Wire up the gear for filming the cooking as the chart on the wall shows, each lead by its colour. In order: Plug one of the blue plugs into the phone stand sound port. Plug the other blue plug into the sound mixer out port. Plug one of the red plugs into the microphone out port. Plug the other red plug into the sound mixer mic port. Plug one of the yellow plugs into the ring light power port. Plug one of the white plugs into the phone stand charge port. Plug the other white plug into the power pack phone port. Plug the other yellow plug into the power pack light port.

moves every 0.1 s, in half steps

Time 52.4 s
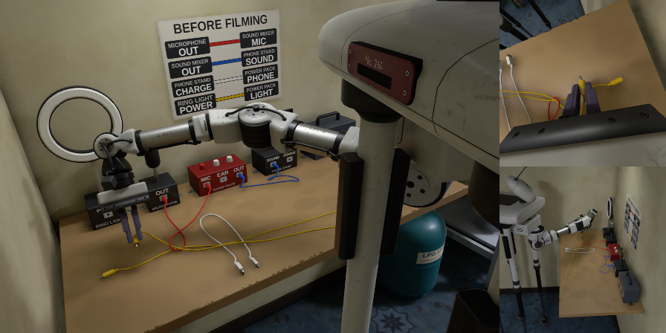C526 R423629422523587458410503456011e500570448

R529504537521420509500
R525504537519420512500
R519506532516418512500e498472489
R513504533513418513500
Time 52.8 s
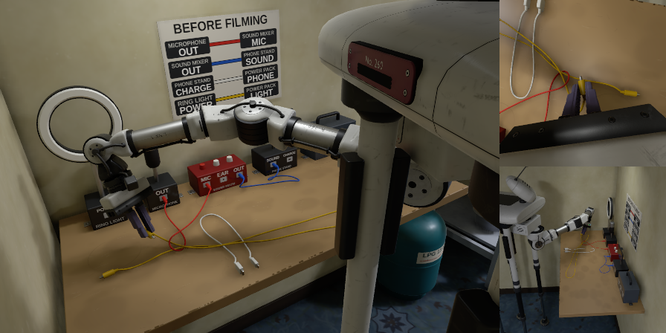C526 R428629429533594487450506413011e498566444

R509502532508420509500
R503502530502422504500
R497504528502422497500
R492502524503422492500
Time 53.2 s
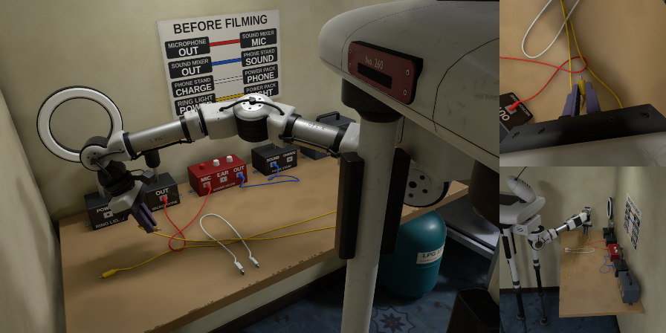C526 R429630435533594509506508400011e498563442

R487502523504422488500
R482502524507422488500
R476504522510422487500
R470502520511422488500
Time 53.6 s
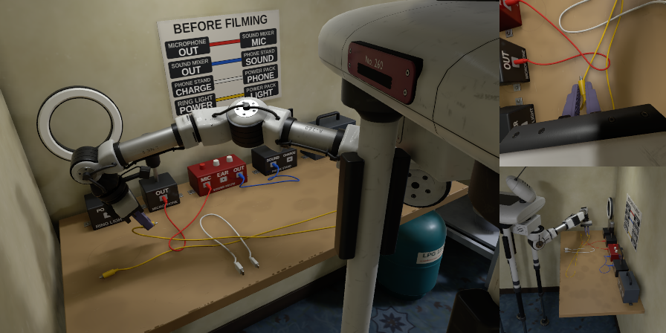C526 R424630440530589533560509420011e495564437

R467502517512422491500
R462502516511420496500
R461502518511422498500
R461502518509422502500e521466526
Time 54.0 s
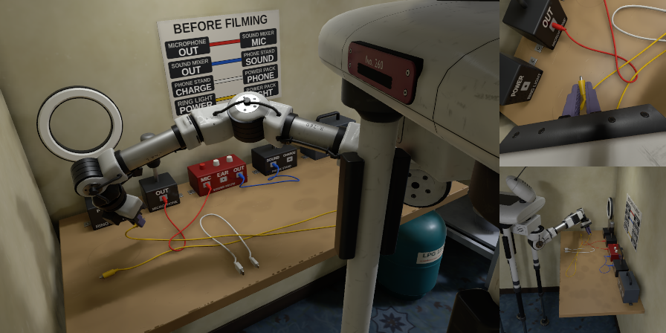C526 R417630444508585553594511467011e495561436

R461502518505422504500
R461500518502422504500
R461502518500420503500
R459506521498424503500
